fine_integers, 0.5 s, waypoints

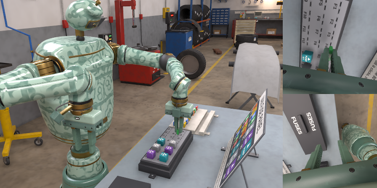R 355 -384 221, -1 0 -100, -100 -7 1, 40. L 508 49 111, -1 1 -100, 100 0 -1, 7. Base. Camera 819 -911 618, -43 84 -32, 90 45 -3
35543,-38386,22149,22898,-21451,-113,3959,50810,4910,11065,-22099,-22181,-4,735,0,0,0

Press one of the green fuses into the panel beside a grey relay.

35531,-38366,22160,22903,-21456,-121,3959,51113,4357,8747,-22178,-22249,-52,0,-5,1,1
